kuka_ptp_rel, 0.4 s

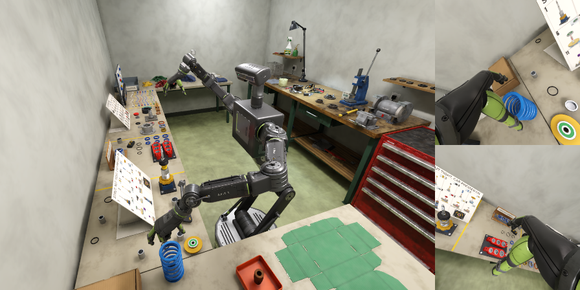R joints 143 70 -96 106 -88 102 -135, 400 -359 524, 0 0 -100, 98 -20 0, 96, tips 15 -13 123, 24 106 124, 6 106 125, -10 41 66, -22 39 60. L joints 98 59 -109 76 86 -44 20, 606 401 213, -1 -3 -100, -100 2 0, 96, tips 15 12 123, 24 -106 124, 6 -107 126, -10 -40 66, -21 -39 60. Torso joints 462. Base. Camera 607 951 929, -30 -80 -51, -94 35 0

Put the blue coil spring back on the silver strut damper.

L: PTP_REL {A1 -2.15, A2 -0.62, A3 -2.45, A4 -4.47, A5 2.79, A6 3.96, A7 -4.80}
L: GRIP(95.5)
